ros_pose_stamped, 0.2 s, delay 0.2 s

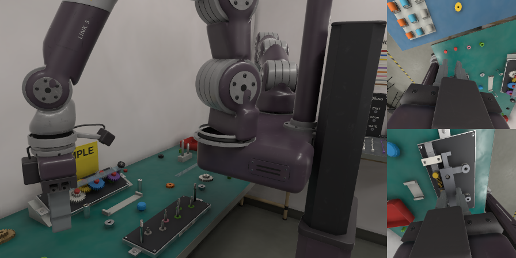R 260 -593 71, 0 0 -100, -100 0 0, 23. L 236 453 177, 0 0 -100, 89 -45 0, 20. Base. Camera -172 703 450, 50 -83 -24, -85 -52 4
right_pose: {position: {x: 0.2601, y: -0.5927, z: 0.0708}, orientation: {x: 0.707, y: -0.707, z: 0.000, w: 0.001}}
right_gripper: {position: 0.0232}
left_pose: {position: {x: 0.2365, y: 0.4530, z: 0.1773}, orientation: {x: 0.852, y: 0.523, z: 0.000, w: 0.000}}
left_gripper: {position: 0.0201}
base: {forward: 0.0000, left: 0.0000, turn_left: 0.000}

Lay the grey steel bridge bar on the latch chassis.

right_pose: {position: {x: 0.2602, y: -0.5923, z: 0.0605}, orientation: {x: 0.707, y: -0.707, z: 0.000, w: 0.000}}
right_gripper: {position: 0.0134}
left_pose: {position: {x: 0.2364, y: 0.4531, z: 0.1773}, orientation: {x: 0.852, y: 0.523, z: 0.000, w: 0.000}}
base: {forward: 0.0000, left: 0.0001, turn_left: 0.000}
